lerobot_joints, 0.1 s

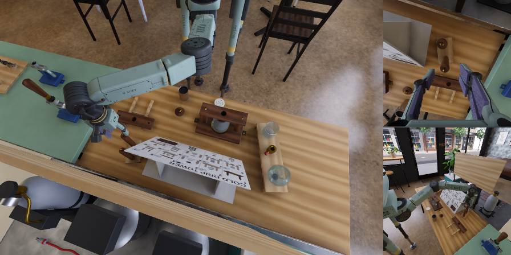R joints -19 109 94 68 71 94 -65, 822 -168 186, 1 1 -100, 28 -96 0, 55. Torso joints 582. Base. Camera 968 213 843, -36 -15 -92, -32 95 -3
{"j1.pos": -19.0, "j2.pos": 109.4, "j3.pos": 94.1, "j4.pos": 67.8, "j5.pos": 71.0, "j6.pos": 93.7, "j7.pos": -65.1, "grip.pos": 46, "t1.pos": 581.8, "forward.pos": 0.0, "left.pos": 0.0, "turn_left.pos": 0.0}

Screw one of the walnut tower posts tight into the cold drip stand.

{"j1.pos": -19.4, "j2.pos": 109.0, "j3.pos": 94.3, "j4.pos": 68.5, "j5.pos": 71.2, "j6.pos": 93.2, "j7.pos": -65.3, "grip.pos": 46, "t1.pos": 581.7, "forward.pos": 0.2, "left.pos": 0.0, "turn_left.pos": 0.0}
